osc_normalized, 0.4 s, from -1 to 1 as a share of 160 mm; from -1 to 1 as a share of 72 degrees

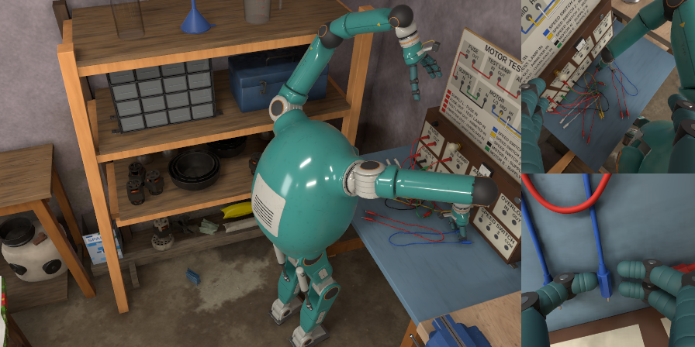R 443 -379 1, 21 -5 -98, 51 86 6, 19, tips 0 -18 130, 12 17 130, -12 18 131. L 283 -174 612, 26 -46 -85, -93 -34 -11, 126, tips 0 75 145, 12 -74 147, -12 -74 147. Base. Camera -852 -961 1350, 41 63 -66, 84 -54 0

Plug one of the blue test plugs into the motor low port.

[-0.003, 0.000, 0.002, 0.000, 0.000, 0.000, 0.92, 0.000, 0.047, -0.002, 0.000, -0.054, -0.003, 0.000, -0.050, -0.002, 0.000, 0.000, 0.000, 0.000, 0.000, 0.000, -1.00, 0.000, 0.000, 0.000, 0.000, 0.000, 0.000, 0.000, 0.000, 0.000, 0.000, 0.000, 0.000]
